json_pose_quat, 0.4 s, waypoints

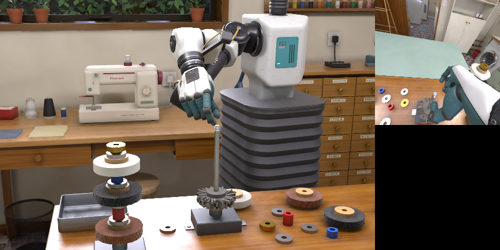R 581 -474 268, 20 35 -91, 87 -49 0, 33, tips 15 13 109, 15 80 111, 6 43 74, -10 40 66, -22 39 60. Base. Camera 1610 -899 551, -92 31 -25, 32 95 0
{"arm": {"position": [0.581, -0.474, 0.268], "rotation": [0.104, -0.844, -0.495, -0.179], "gripper": 0.033, "thumb": [0.015, 0.013, 0.109], "index": [0.015, 0.080, 0.111], "middle": [0.006, 0.043, 0.074], "ring": [-0.010, 0.040, 0.066], "little": [-0.022, 0.039, 0.060]}, "base": [0.000, 0.000, 0.000]}

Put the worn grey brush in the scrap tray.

{"arm": {"position": [0.582, -0.469, 0.105], "rotation": [0.105, -0.842, -0.498, -0.178], "middle": [0.006, 0.043, 0.073], "little": [-0.022, 0.040, 0.059]}}
